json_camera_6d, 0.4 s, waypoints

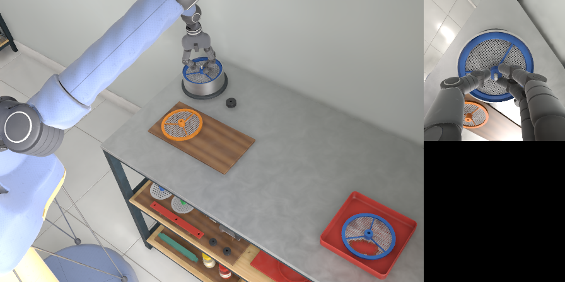R -43 -298 2076, 12 64 76, 99 -11 -7, 12, tips 0 -18 176, 15 17 177, -15 16 177. Base. Camera 1458, -12 -65 -75
{"arm": {"position": [-0.043, -0.298, 2.076], "rotation": [-0.033, -0.760, 0.649, 0.992, -0.106, -0.074], "gripper": 0.012, "thumb": [0.000, -0.018, 0.176], "index": [0.015, 0.017, 0.177], "middle": [-0.015, 0.016, 0.177]}, "base": [0.000, 0.000, 0.000]}

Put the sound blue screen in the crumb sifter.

{"arm": {"position": [-0.044, -0.300, 2.072], "rotation": [-0.033, -0.760, 0.649, 0.992, -0.105, -0.073], "gripper": 0.019, "thumb": [0.000, -0.022, 0.176], "index": [0.015, 0.021, 0.178], "middle": [-0.015, 0.020, 0.178]}, "base": [0.000, 0.000, 0.000]}
